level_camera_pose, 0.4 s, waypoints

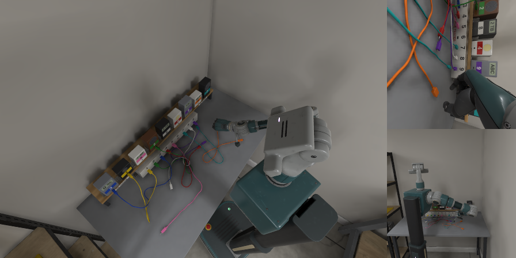R 167 1061 729, -4 71 70, -100 -2 -4, 19, tips 15 23 124, 15 71 125, 6 44 74, -10 40 66, -21 39 60. Base. Camera 1119, 0 83 55, 100 0 0
R542765432496571570400498496019t500500500i500500500m500500500r500500500l500500500 B500500500

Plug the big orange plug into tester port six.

R541775432497571570400499497019t500501499
